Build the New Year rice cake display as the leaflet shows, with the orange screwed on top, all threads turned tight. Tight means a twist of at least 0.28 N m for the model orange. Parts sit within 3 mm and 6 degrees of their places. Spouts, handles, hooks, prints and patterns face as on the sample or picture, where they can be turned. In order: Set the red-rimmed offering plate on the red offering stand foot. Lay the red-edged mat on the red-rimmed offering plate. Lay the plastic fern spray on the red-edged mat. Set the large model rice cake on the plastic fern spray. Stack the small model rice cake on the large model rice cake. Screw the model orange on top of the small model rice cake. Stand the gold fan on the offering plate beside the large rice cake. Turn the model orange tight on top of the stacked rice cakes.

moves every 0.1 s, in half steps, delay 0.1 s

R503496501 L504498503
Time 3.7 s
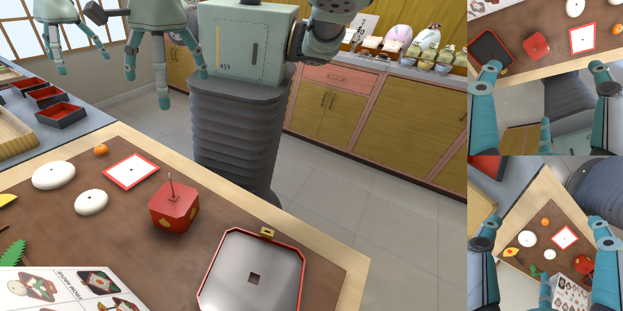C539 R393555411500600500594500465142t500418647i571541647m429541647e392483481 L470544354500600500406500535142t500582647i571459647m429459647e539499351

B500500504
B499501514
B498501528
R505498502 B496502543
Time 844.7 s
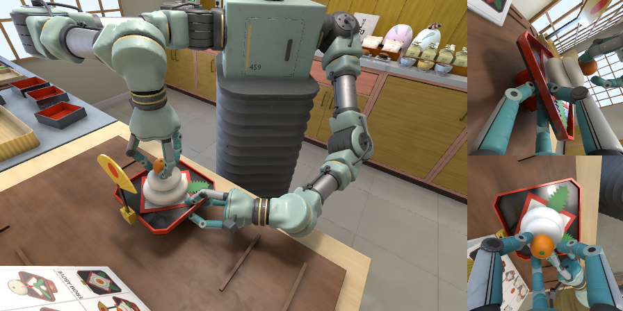C539 R464589346502600500598498519044t500469645i514524642m468501645e404532383 L479610335403512519488401502001t500508644i507493647m498492645e584592376

Rt500499501i509495502m503509501
hold
Rt500502500m503502500
Ri502499500
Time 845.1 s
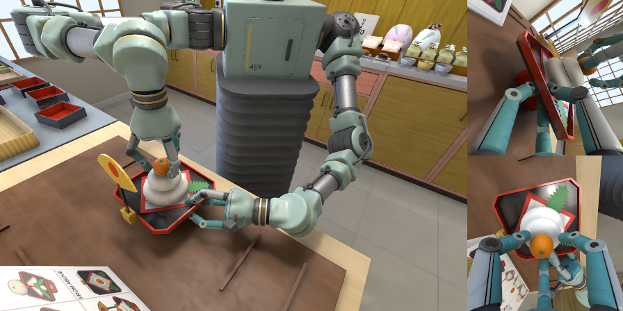C539 R464589346501600500598499519052t500465647i527518646m469515646e404532383 L479610335403512519488401502001t500508644i507493647m498492645e584592376

R502496503499500503500m501501500
R503494505
hold
hold
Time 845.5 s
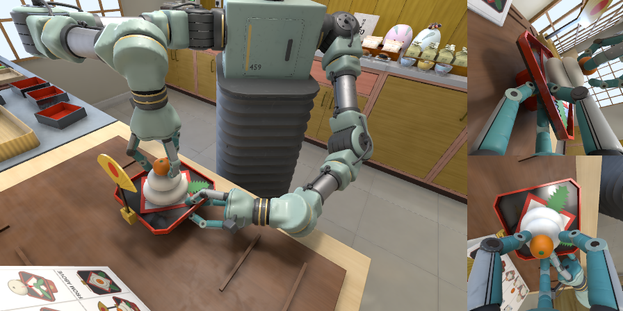C539 R464589346501600500598499519051t500466647i529517646m471516646e404531383 L479610335403512519488401502001t500508644i507493647m498492645e584592376

R502496503498500501500
hold
hold
hold
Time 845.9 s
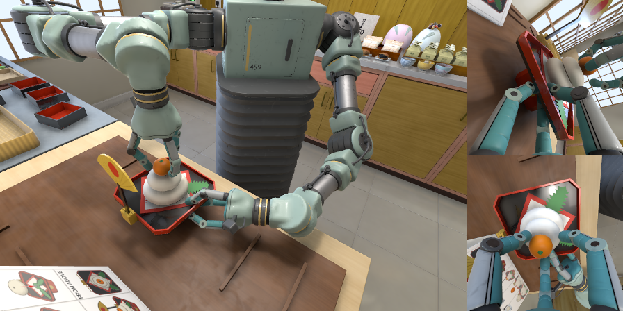C539 R464589346500600500598500519051t500466647i529517646m471517646e404531383 L479610335403512519488401502001t500508644i507493647m498492645e584592376

hold
hold
R503500501
hold
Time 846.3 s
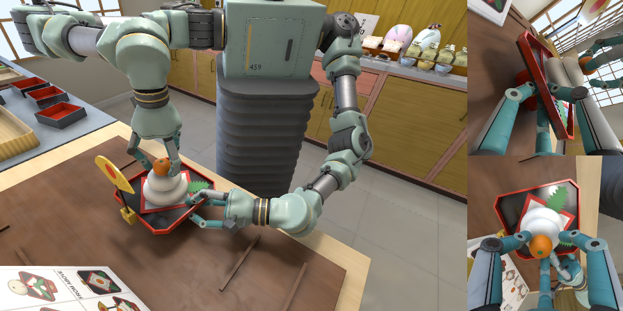C539 R464589346500600500598500519051t500466647i529517646m471517646e404531383 L479610335403512519488401502001t500508644i507493647m498492645e584592376

hold
R502498503
hold
hold
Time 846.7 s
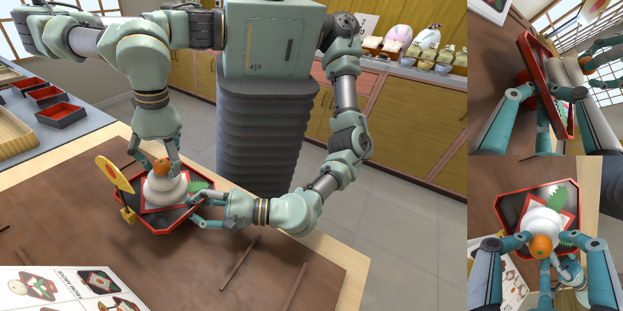C539 R464589346500600500598500519051t500466647i529517646m471517646e404531383 L479610335403512519488401502001t500508644i507493647m498492645e584592376

hold
R500496500t500498500i502501500m498501500
R498496497
R497496495
R496498493
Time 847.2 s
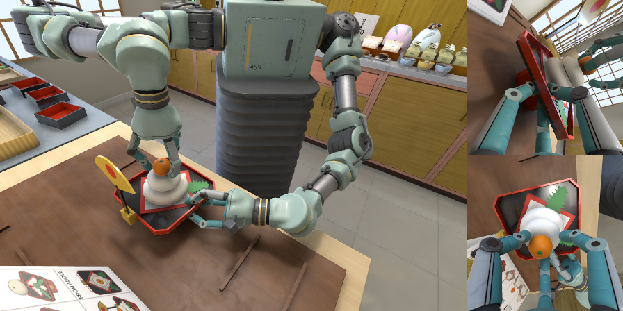C539 R464589346500600500598500519054t500465647i530518646m470517647e404531383 L479610335403512519488401502001t500508644i507493647m498492645e584592376

R497498495 L502498503500498500500
R498498494500502500500 L503498505500496500500
R500496496500520500500 L504498507500494500500
R502496499500544500500 L505498508498490501500
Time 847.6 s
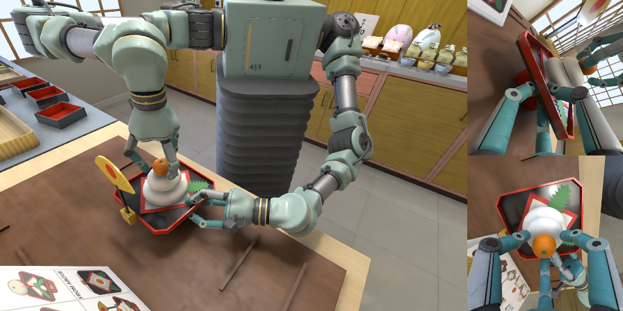C539 R463589345500600500598500519055t500464647i531518646m469518647e404531383 L479610335402512518488401502001t500508644i507493647m498492645e584593376

R501496502500578500500 L505498511498488501500
R502496503500604500500 L506498513500488500500
R502496503500622500500 L506498513500488500500
R502498503500630500500 L506498513500488500500
